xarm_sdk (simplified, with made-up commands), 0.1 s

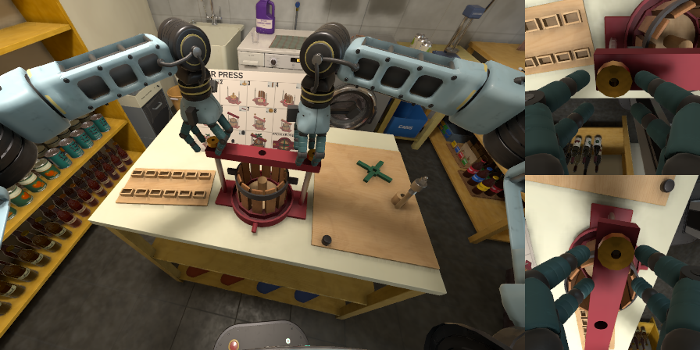R 482 -135 1079, -3 -1 -100, -100 9 3, 41, tips 19 -28 131, 19 29 131, -19 28 131, -19 -27 131. L 528 99 1081, 0 0 -100, -28 -96 0, 41, tips 18 28 131, 19 -29 131, -19 -27 131, -19 27 131. Base. Head -4 50. Camera 132 -5 1422, 64 -5 -77, -7 -100 0
right.set_servo_cartesian([481.9, -134.8, 1079.3, 178.6, -0.9, -95.4])
right.set_gripper_position(311)
right.move_thumb(18.7, -28.4, 131.2)
right.move_index(18.6, 28.6, 130.9)
right.move_middle(-18.6, 27.6, 130.9)
right.move_ring(-18.6, -27.4, 130.6)
left.set_servo_cartesian([527.6, 98.8, 1080.5, -179.9, 0.1, -16.1])
left.set_gripper_position(312)
left.move_thumb(18.4, 28.4, 130.8)
left.move_index(18.6, -28.8, 131.1)
left.move_middle(-18.6, -27.3, 131.0)
left.move_ring(-18.6, 27.3, 130.7)
base.move(0.0, 0.0, 0.0)
head.move(-4.0, 49.8)

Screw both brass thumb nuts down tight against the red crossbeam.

right.set_servo_cartesian([469.5, -136.6, 1079.8, 178.6, -0.4, -57.4])
right.move_thumb(18.2, -28.5, 131.2)
right.move_index(18.6, 28.4, 130.9)
right.move_middle(-18.6, 27.8, 130.9)
right.move_ring(-18.6, -27.0, 130.6)
left.set_servo_cartesian([528.0, 86.5, 1080.7, -179.8, 0.2, 22.4])
left.set_gripper_position(308)
left.move_thumb(18.7, 28.8, 130.8)
left.move_index(18.6, -29.0, 131.1)
left.move_middle(-18.6, -27.7, 130.9)
left.move_ring(-18.6, 27.8, 130.8)
base.move(0.0, 0.1, 0.0)
